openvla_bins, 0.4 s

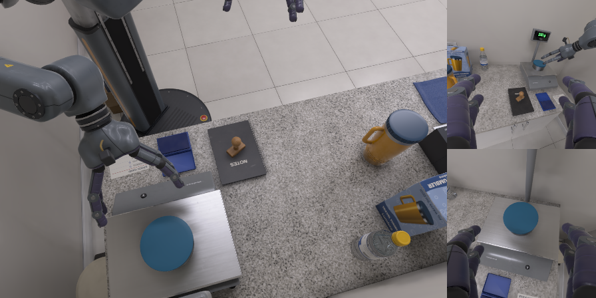R -184 102 608, 30 83 46, -88 43 -19, 151, tips 22 -87 176, 22 87 176, -22 87 176, -22 -88 176. L 98 -359 693, -9 99 -7, -99 -10 -11, 151, tips 22 88 176, 22 -88 176, -22 -88 176, -22 88 176. Camera 843, -2 -44 -90

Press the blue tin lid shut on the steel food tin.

done
